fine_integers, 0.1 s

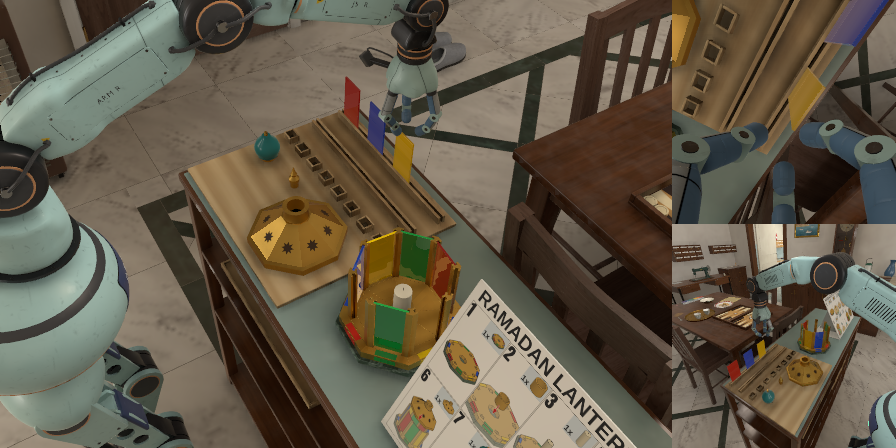R 660 -64 175, -1 -1 -100, 100 2 -1, 30, tips 0 -23 147, 20 11 146, -20 11 146. Base. Camera 29 -915 1052, 33 59 -74, 87 -50 -1
65952,-6360,17499,-21922,-22442,198,2965,0,-2274,14666,1958,1121,14649,-2015,1146,14639,0,0,0

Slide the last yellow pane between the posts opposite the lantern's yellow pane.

67499,-4345,16299,-22129,-22262,63,2980,0,-2283,14666,1979,1093,14639,-2030,1144,14634,-9,-18,0
